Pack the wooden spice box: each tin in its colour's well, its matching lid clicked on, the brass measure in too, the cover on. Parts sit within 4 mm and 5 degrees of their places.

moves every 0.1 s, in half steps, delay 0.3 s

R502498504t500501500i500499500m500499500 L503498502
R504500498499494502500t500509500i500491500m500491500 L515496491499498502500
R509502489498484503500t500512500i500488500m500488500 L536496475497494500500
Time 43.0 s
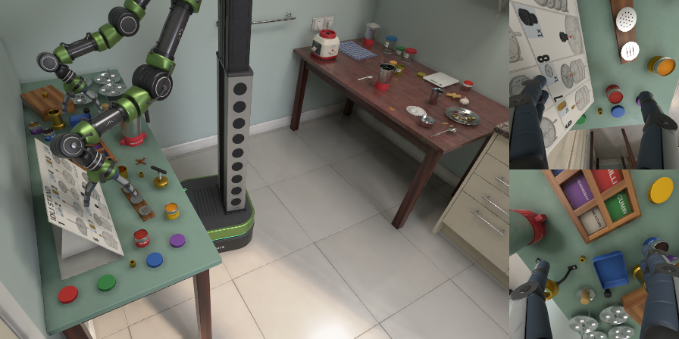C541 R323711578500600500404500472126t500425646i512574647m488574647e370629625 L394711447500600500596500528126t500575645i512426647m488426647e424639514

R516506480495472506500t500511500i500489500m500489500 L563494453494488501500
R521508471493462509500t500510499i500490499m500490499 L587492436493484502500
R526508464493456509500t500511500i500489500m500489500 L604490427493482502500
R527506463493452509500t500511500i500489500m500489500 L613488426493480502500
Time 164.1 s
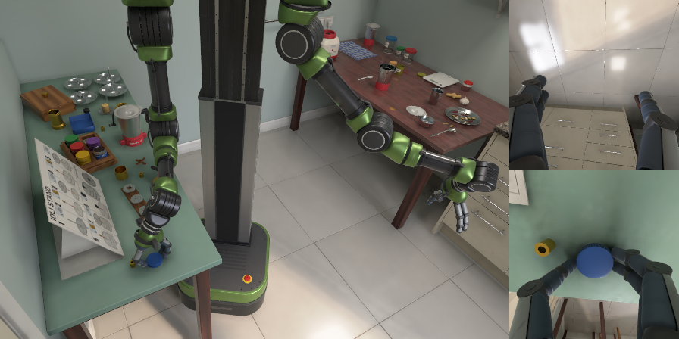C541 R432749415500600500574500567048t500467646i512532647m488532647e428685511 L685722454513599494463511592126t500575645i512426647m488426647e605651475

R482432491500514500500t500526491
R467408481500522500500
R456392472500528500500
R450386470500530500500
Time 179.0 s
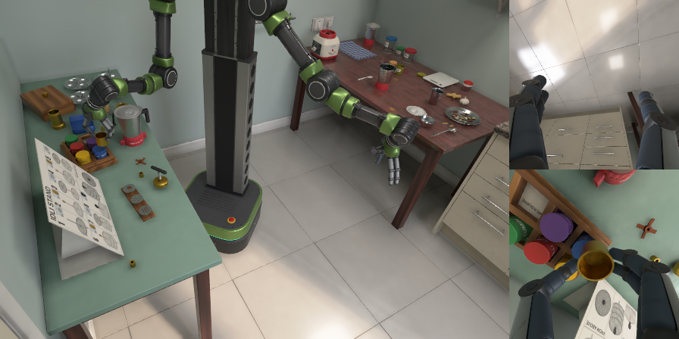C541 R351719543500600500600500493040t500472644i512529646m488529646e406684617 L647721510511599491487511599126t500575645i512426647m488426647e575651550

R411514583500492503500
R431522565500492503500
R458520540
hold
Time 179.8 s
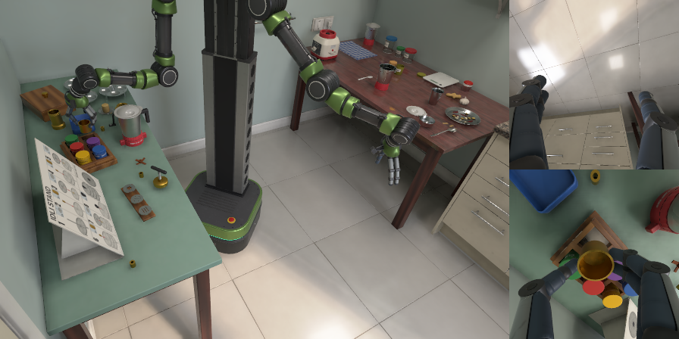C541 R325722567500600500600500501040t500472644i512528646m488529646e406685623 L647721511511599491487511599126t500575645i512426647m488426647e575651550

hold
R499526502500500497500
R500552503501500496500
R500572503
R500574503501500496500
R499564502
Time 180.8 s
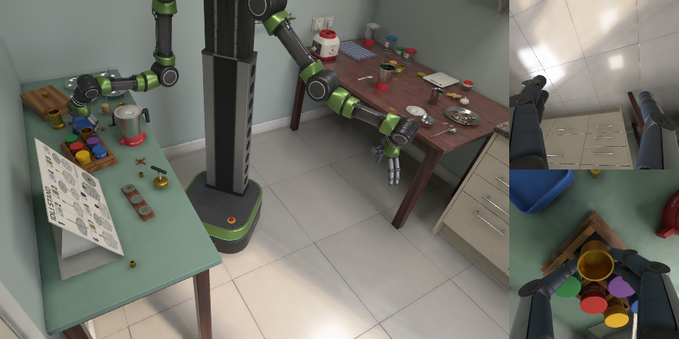C541 R325734567503600501600497501040t500472644i512528646m488529646e406685623 L647721510511599491487511599126t500575645i512426647m488426647e575651550

hold
hold
Rt500514497i500487497m500486497
Rt500505499i500496499m500495499
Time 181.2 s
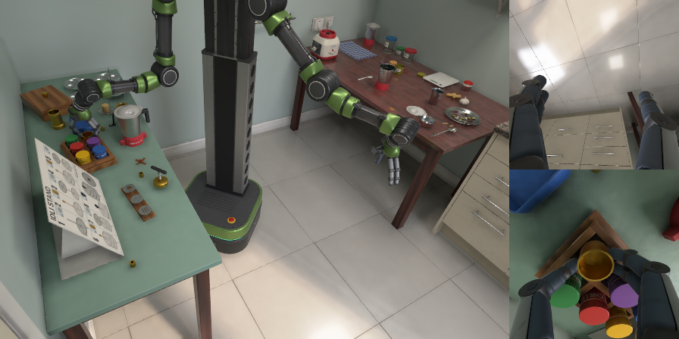C541 R325738567503600501600497501040t500472644i512528646m488529646e406685623 L647722511511599491487511599126t500575645i512426647m488426647e575651550

Rt500499500i500501500m500501500
Rt500498500i500502500m500502500
Rt500497500i500503500m500503500
R499502504t500496500i500504500m500504500
Rt500493500i500507500m500506500
hold
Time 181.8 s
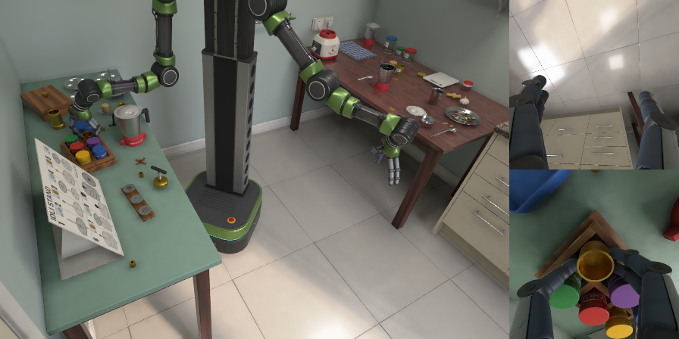C541 R325738567503600501600497501044t500469644i512530646m488531646e406685623 L647722510511599491487511599126t500575645i512426647m488426647e575651550

Rt500496501
hold
R499496502
R496472505
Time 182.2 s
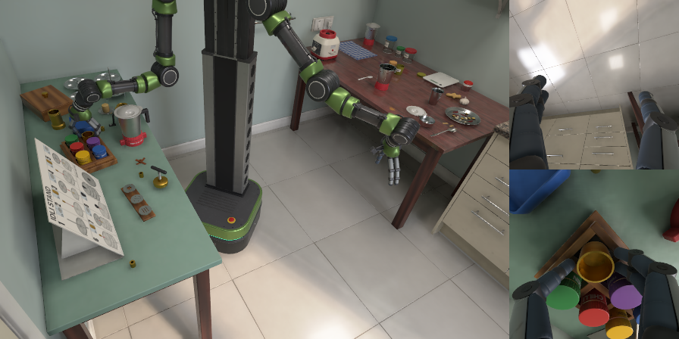C541 R325738567503600501600497501056t500463644i512537646m488536646e407685623 L647721510511599491487511599126t500575645i512426647m488426647e575651550

R490446510
R463434534500506500500
R433438562499510502500
R407450585499512502500
R396462596499514502500
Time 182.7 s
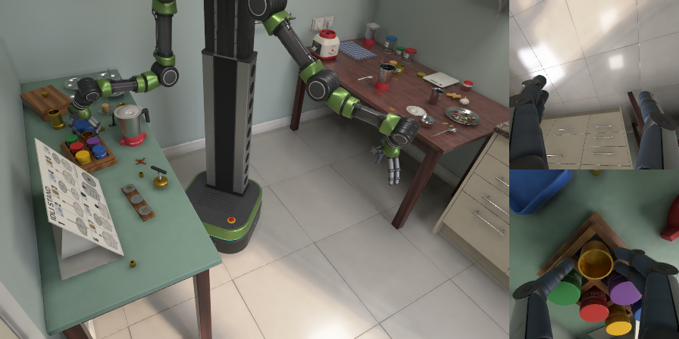C541 R325735568503600501600497501058t500462645i512537646m488537646e406685623 L647721510511599491487511599126t500575645i512426647m488426647e575651550

R393470599500514500500
R392476601500514500500
R392480601502514501500
R392484601502514501500
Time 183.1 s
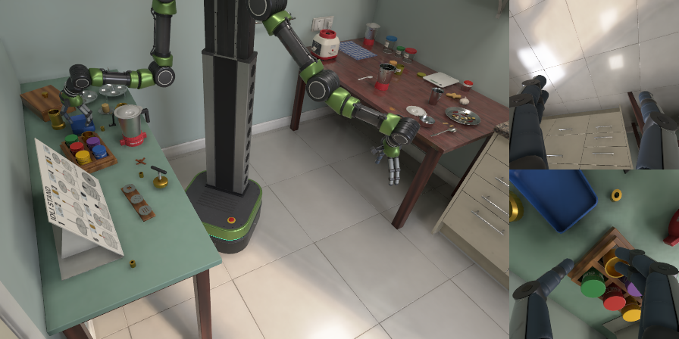C541 R313726578502600500600498495058t500462645i512537646m488537646e402684622 L647721510511599491487511599126t500575645i512426647m488426647e575651550

R390486599502514501500
R389488601500514503500
R389490601500514503500
R391490602500514503500
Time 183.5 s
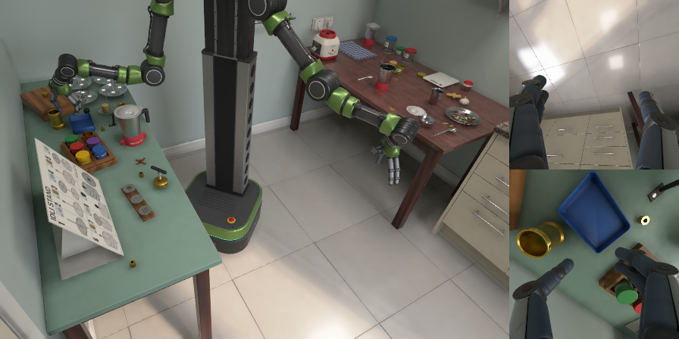C541 R296723594502600500599498487058t500462645i512537646m488537646e392683621 L647721510511599491487511599126t500575645i512426647m488426647e575651550

R391490602502514501500
R392488601502514501500
R390486599502514501500
R392486601500514503500
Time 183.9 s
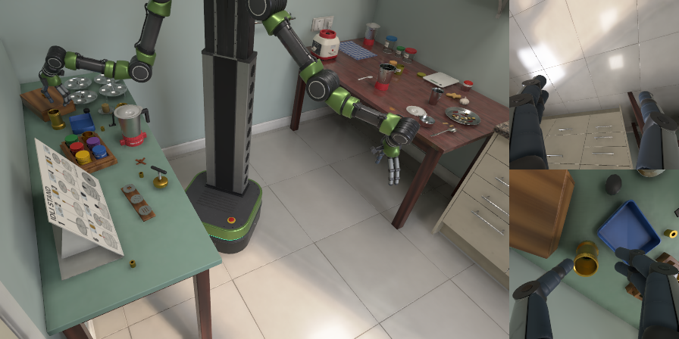C541 R279721610502600500598498479058t500462645i512537646m488537646e379679622 L647721511511599491487511599126t500575645i512426647m488426647e575651550

R392486601500512503500
R396490599500512503500
R410502584500512503500
R429512566500510503500
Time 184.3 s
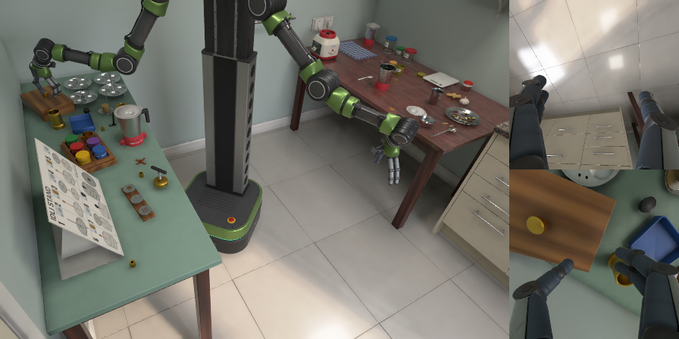C541 R261719626502600500596498472058t500462645i512537646m488537646e363671626 L647721511511599491487511599126t500575645i512426647m488426647e575651550

R458514540
hold
hold
R500500503
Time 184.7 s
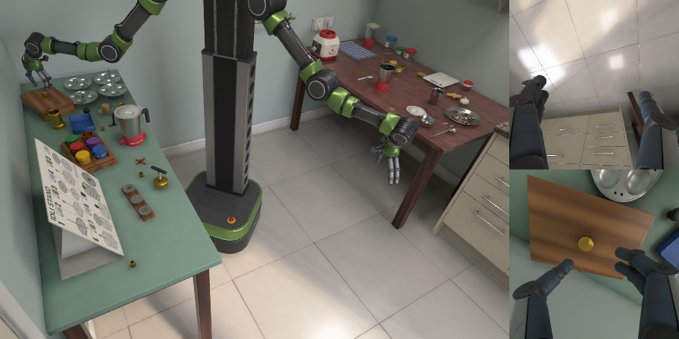C541 R246719640501600500594499466058t500462645i512537646m488537646e348661631 L647721511511599491487511599126t500575645i512426647m488426647e575651550

hold
R500500503
R503514505t500505500i500495500m500495500
R507540508
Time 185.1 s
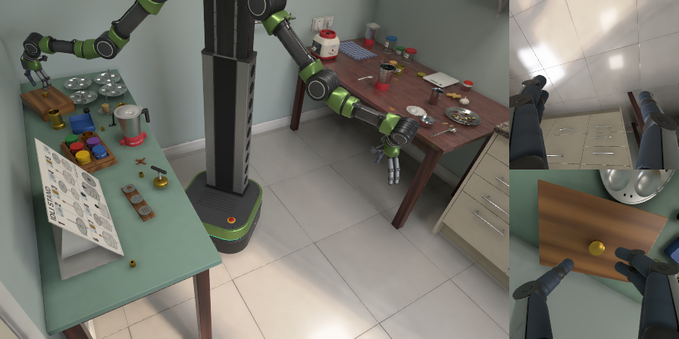C541 R244720642500600500594500465058t500462645i512537646m488537646e346658632 L647721511511599491487511599126t500575645i512426647m488426647e575651549

R511560509t500505500
R509566507t500504500i500495500m500496500
R506552505t500505499
R503532502t500502500i500498500
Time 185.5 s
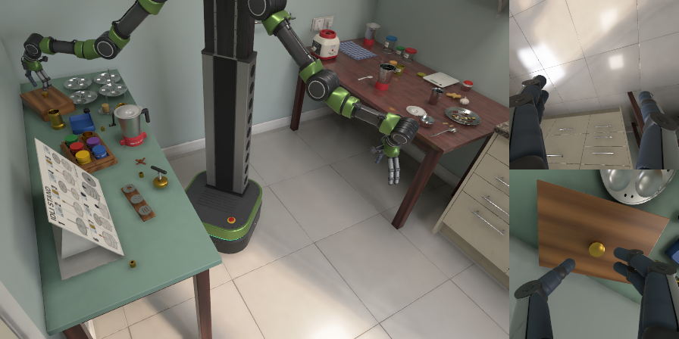C541 R244722643500600500594500465052t500465645i512535646m488534646e346658632 L647721511511599491487511599126t500575645i512426647m488426647e575651550

Rt500505499i500497500m500496500
Rt500499500i500499500m500499500
hold
hold
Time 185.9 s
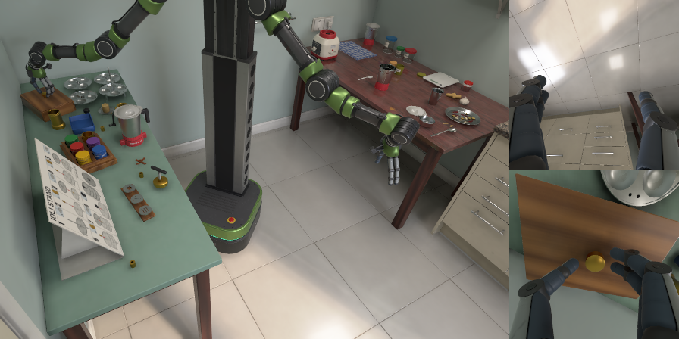C541 R245731643500600500594500465043t500470645i512530646m488531646e346658632 L647721511511599491487511599126t500575645i512426647m488426647e575651550

Ri500501500
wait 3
Rt500507500i500492500m500492500
Rt500511500i500489500m500489500
Rt500511500i500489500m500489500
Rt500511500i500488500m500489500
Rt500502500i500498500m500498500
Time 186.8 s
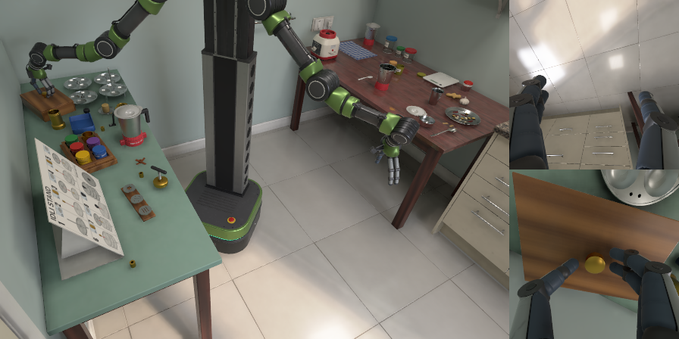C541 R245732643500600500594500465041t500470645i512529646m488528646e346658632 L647721511511599491487511599126t500575645i512426647m488426647e575651550

Rt500511496i500493497m500492497
Rt500520490i500486494m500484493
Rt500525487i500483492m500481491
R502482501t500521490i500485494m500483493
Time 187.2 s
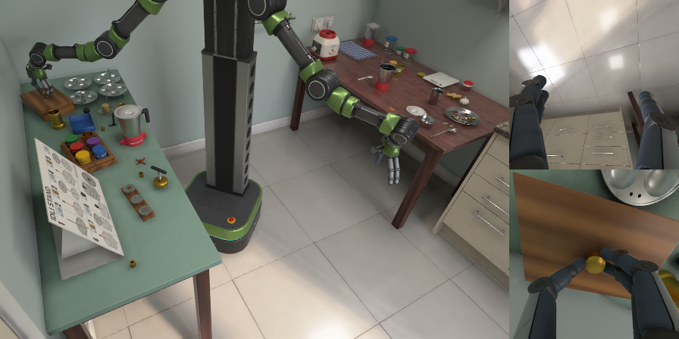C541 R245732643500600500594500465021t500480646i512518647m488519647e346658632 L647721511511599491487511599126t500575645i512426647m488426647e575651550

R502452501t500516494i500488496m500485495
R505414497500506500500t500517493i500487495m500484494
R514382488500516500500t500520491i500484494m500481493
R532370472500524500500t500522490i500482493m500479492
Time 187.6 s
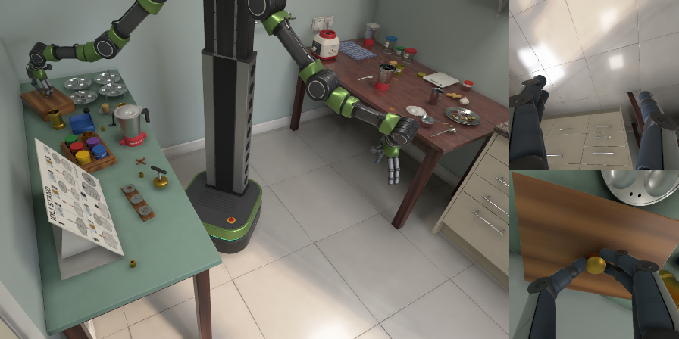C541 R245732643500600500594500465017t500483644i512516645m488518646e346658632 L647721511511599491487511599126t500575645i512426647m488426647e575651550

R556378452500524500500t500523489m500478491
R579398430500520500500
R594424414500514500500
R603446403
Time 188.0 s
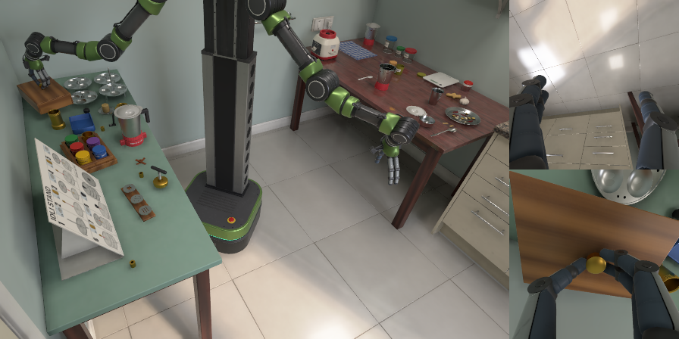C541 R247716642500600500591500459017t500483644i512516646m488518646e349661631 L647721511511599491487511599126t500575645i512426647m488426647e575651550

R607464398500504497500
R607478394500502497500
R607490391
R604498388
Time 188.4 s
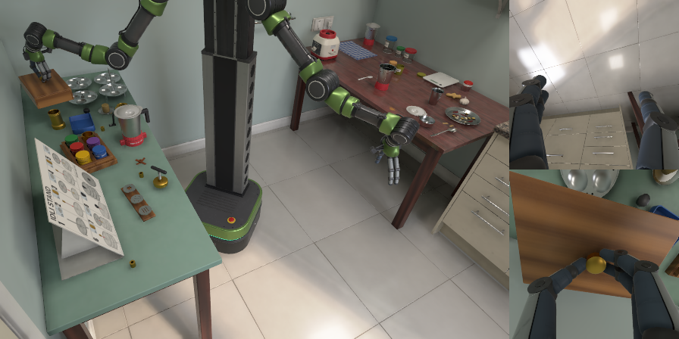C541 R260703629499600500587501451017t500483644i512516646m488518646e359669625 L647721511511599491487511599126t500575645i512426647m488426647e575651550

R602506387
R601510386498502499500
R599514385
R598514386
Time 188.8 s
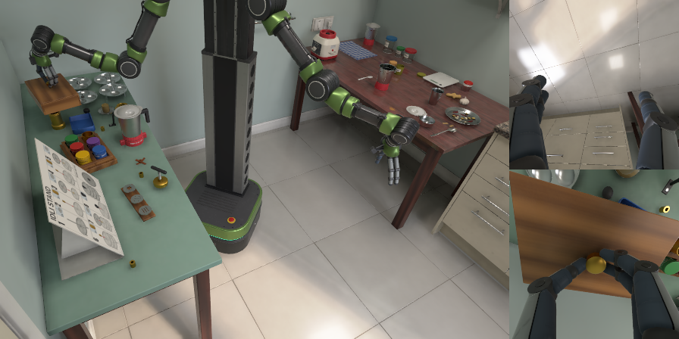C541 R276700612500600500587501450017t500483644i512516646m488518646e371675619 L647721511511599491487511599126t500575645i512426647m488426647e575651550

R596514385
R596512385498502499500
R598508386
R597506388
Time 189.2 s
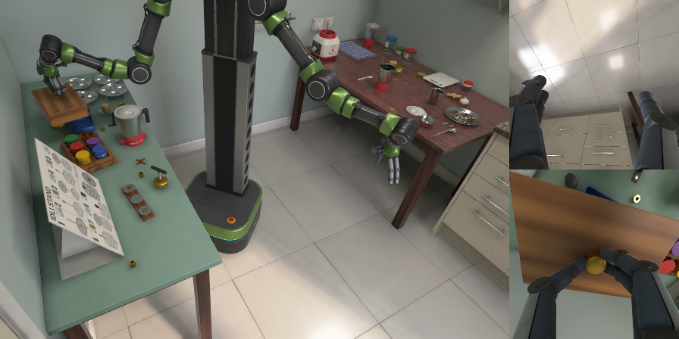C541 R292702593499600500586501449017t500483644i512516646m488518646e381679615 L647721510511599491487511599126t500575645i512426647m488426647e575651550

R598504389
R598504389
R600506388500502497500
R591512399
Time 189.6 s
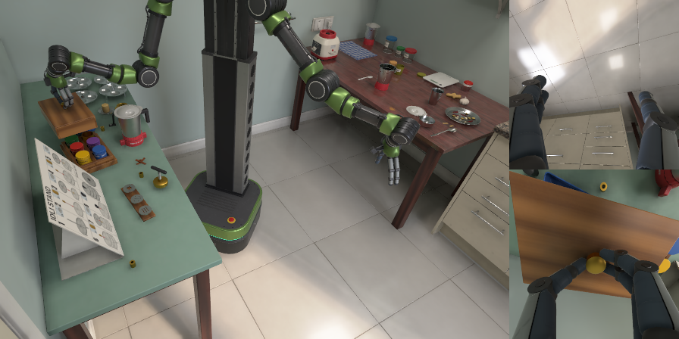C541 R308704574499600500586500448017t500483644i512516646m488518646e388681611 L647721510511599491487511599126t500575645i512426647m488426647e575651550

R576520417
R552522444
R528516471
hold
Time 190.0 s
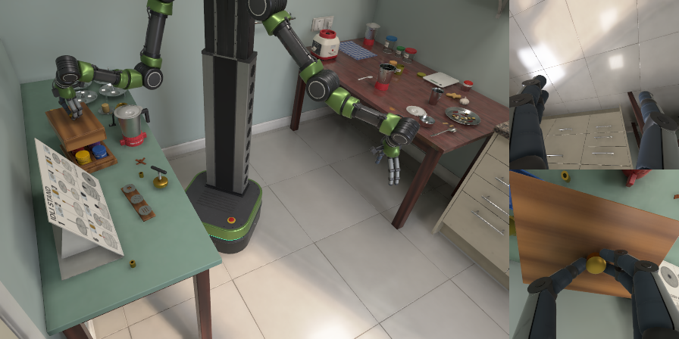C541 R323705556500600500585500448017t500483644i512516646m488518646e392680606 L647721510511599491487511599126t500575645i512426647m488426647e575651550

hold
hold
hold
hold
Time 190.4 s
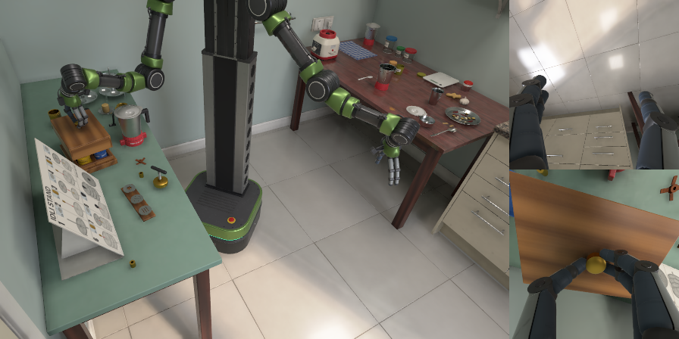C541 R330709548500600500585500448017t500483644i512516646m488518646e394680604 L647722510511599491487511599126t500575645i512426647m488426647e575651550

Rm500477490
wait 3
R498520503498502499500
R496542505
R496562505497502498500
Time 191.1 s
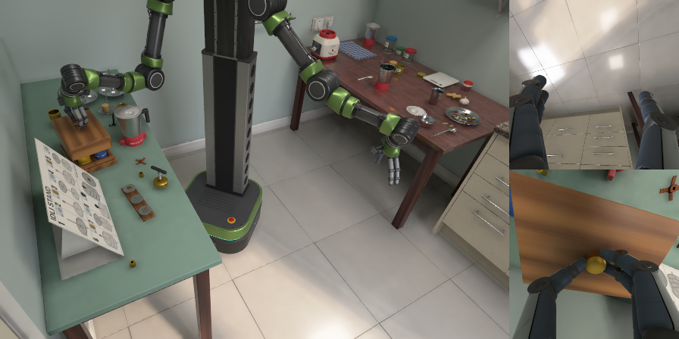C541 R330709548501600500585499448017t500483644i512516646m488518646e394680604 L647721510511599491487511599126t500575645i512426647m488426647e575651550

R496564505497500498500
R498558503
R499550504
R500542503
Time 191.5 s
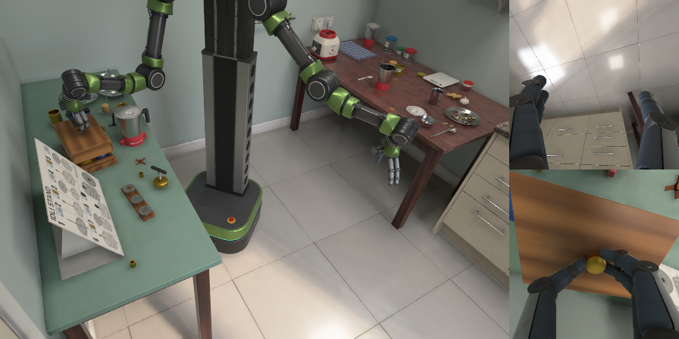C541 R330715548502600499585498447017t500483644i512516646m488518646e394681605 L647721510511599491487511599126t500575645i512426647m488426647e575651550

R500532503
R499520502
hold
hold
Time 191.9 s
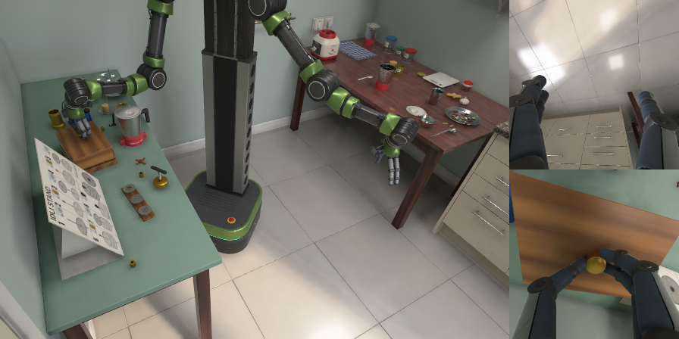C541 R330724548502600499585497447017t500483644i512516646m488518646e396681607 L647721510511599491487511599126t500575645i512426647m488426647e575651550

hold
R500500503t500517493i500486495m500482493
Rt500506498i500495499m500494498
Rt500499500i500501500m500501500
Rt500498500i500502500m500502500
Rt500497500i500503500m500503500
Rt500497500i500504500m500504500
